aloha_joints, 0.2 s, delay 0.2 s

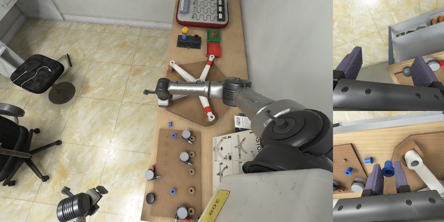R joints 22 42 -44 81 47 -74 -11, 460 -360 140, 0 0 -100, 58 -81 0, 23. L joints 7 26 -31 102 26 -94 33, 393 217 167, 0 0 -100, 0 -100 0, 94. Torso joints 626. Base. Head -52 66. Camera 197 -47 952, 25 -32 -91, -79 -62 0
[0.129, 0.450, -0.540, 1.772, 0.452, -1.640, 0.574, 1.00, 0.389, 0.735, -0.777, 1.411, 0.825, -1.295, -0.187, 0.25, 0.626, 0.000, 0.000, 0.000, -0.907, 1.152]

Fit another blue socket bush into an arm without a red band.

[0.129, 0.450, -0.540, 1.773, 0.452, -1.641, 0.574, 1.00, 0.422, 0.758, -0.734, 1.333, 0.876, -1.298, -0.215, 0.00, 0.626, 0.000, 0.000, 0.000, -0.907, 1.152]
